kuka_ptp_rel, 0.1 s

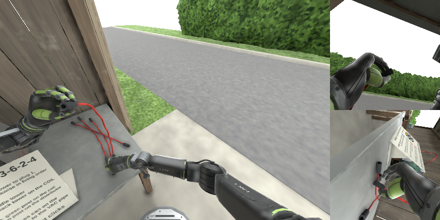R joints 41 -4 -84 69 -118 18 87, 388 283 43, 65 55 -53, -65 76 -1, 34, tips 15 23 125, 23 71 125, 6 71 125, -10 40 66, -21 39 60. L joints 98 92 -112 112 -142 -71 -84, 337 266 487, -14 -99 5, -50 3 -86, 14, tips 14 -32 124, 24 -62 125, 6 -62 125, -10 -43 56, -22 -42 51. Torso joints 398. Base. Head 0 41. Camera 105 4 675, 75 0 -66, 0 -100 0

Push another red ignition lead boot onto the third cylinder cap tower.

R: PTP_REL {A1 1.42, A2 -1.38, A3 -1.90, A4 -2.88, A5 5.88, A6 -1.76, A7 -3.93}
L: PTP_REL {A1 0.07, A2 0.05, A3 0.08, A4 0.05, A5 0.00, A6 0.09, A7 0.11}
L: GRIP(0.0)
